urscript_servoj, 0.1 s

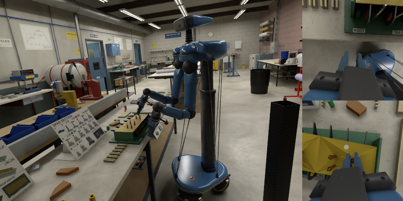R joints -24 9 112 -11 -95 22, 533 -55 898, 47 1 -88, -1 -100 -2, 13. L joints 31 -2 120 17 -106 -50, 424 351 859, 31 -14 -94, -43 -90 0, 26. Torso joints 652. Base. Camera 401 1585 1434, 0 -97 -25, -100 3 -9
servoj([-0.4253, 0.1534, 1.9593, -0.1861, -1.6592, 0.3831]) # right
rq_move(221) # right
servoj([0.5466, -0.0362, 2.0967, 0.2991, -1.8486, -0.8752]) # left
rq_move(184) # left
set_torso([0.652])
set_base([0.000, 0.000, 0.0000])

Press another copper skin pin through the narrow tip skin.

servoj([-0.4225, 0.1346, 1.9221, -0.1804, -1.6001, 0.3930]) # right
rq_move(255) # right
servoj([0.5451, -0.0336, 2.0923, 0.2982, -1.8478, -0.8744]) # left
set_base([0.000, 0.000, -0.0002])
